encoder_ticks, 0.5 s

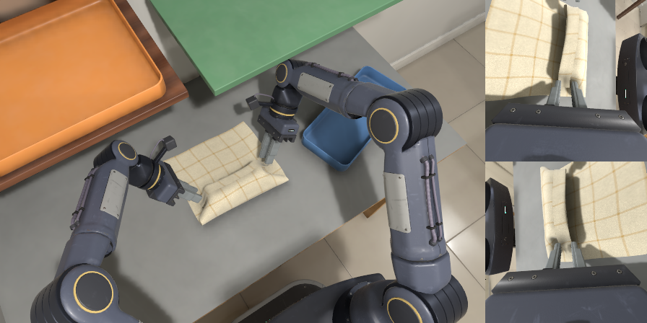R joints 3 52 -6 69 15 83 90, 515 -160 50, -35 52 -78, 90 -2 -43, 20. L joints 6 57 20 68 -2 77 109, 518 52 56, -37 -51 -78, -91 2 42, 20. Torso joints 406. Base. Camera 195 101 916, 36 -21 -91, -52 -85 -1
2086,2635,1984,2832,2214,2987,3068,20,2113,2698,2277,2817,2030,2927,3289,20,406,0,0,2048

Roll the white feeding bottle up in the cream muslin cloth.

2069,2549,1994,2932,2223,2915,3046,29,2153,2620,2277,2877,2038,2953,3262,37,406,0,0,2048
